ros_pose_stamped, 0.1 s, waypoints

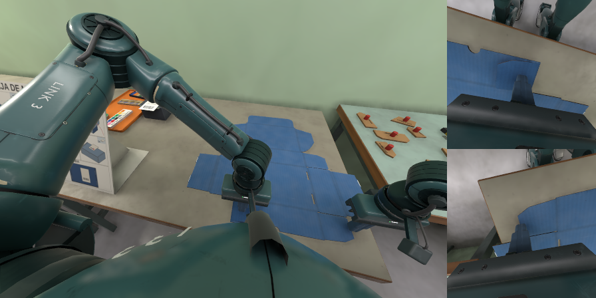R 301 -291 23, 0 0 -100, -2 100 0, 0. L 293 1 19, -1 -1 -100, -2 100 -1, 0. Base. Head 12 46. Camera 108 17 443, 68 14 -72, 21 -98 0
right_pose: {position: {x: 0.3010, y: -0.2914, z: 0.0233}, orientation: {x: -0.011, y: 1.000, z: -0.001, w: 0.001}}
right_gripper: {position: 0.0000}
left_pose: {position: {x: 0.2928, y: 0.0011, z: 0.0193}, orientation: {x: 0.011, y: -1.000, z: 0.003, w: 0.003}}
left_gripper: {position: 0.0000}
base: {forward: 0.0000, left: 0.0000, turn_left: 0.000}
head: {pan: 0.210, tilt: 0.804}

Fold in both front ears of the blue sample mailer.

right_pose: {position: {x: 0.3011, y: -0.3086, z: 0.0220}, orientation: {x: -0.012, y: 1.000, z: 0.000, w: 0.001}}
left_pose: {position: {x: 0.2932, y: 0.0008, z: 0.0166}, orientation: {x: 0.010, y: -1.000, z: 0.003, w: 0.003}}
base: {forward: -0.0006, left: 0.0000, turn_left: 0.000}
head: {pan: 0.206, tilt: 0.803}
